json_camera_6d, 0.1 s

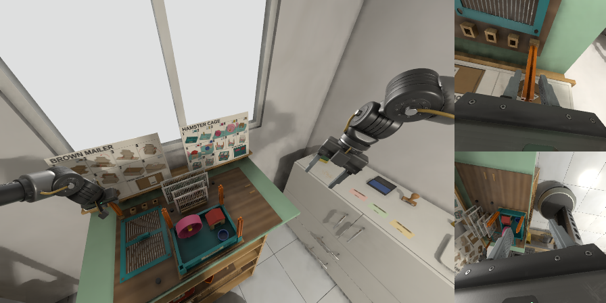R 301 80 504, -31 75 58, 71 59 -38, 70. L -540 239 720, -19 48 85, -89 29 -36, 35. Base. Camera 1626, 0 -78 -63
{"right": {"position": [0.301, 0.080, 0.504], "rotation": [0.630, -0.297, 0.717, 0.713, 0.586, -0.384], "gripper": 0.070}, "left": {"position": [-0.540, 0.239, 0.720], "rotation": [0.421, 0.825, -0.376, -0.888, 0.290, -0.357], "gripper": 0.035}, "base": [0.000, 0.000, 0.000]}

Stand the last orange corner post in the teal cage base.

{"right": {"position": [0.301, 0.080, 0.504], "rotation": [0.630, -0.297, 0.717, 0.713, 0.586, -0.384], "gripper": 0.070}, "left": {"position": [-0.540, 0.239, 0.720], "rotation": [0.426, 0.823, -0.375, -0.885, 0.293, -0.361], "gripper": 0.035}, "base": [0.000, 0.000, 0.000]}
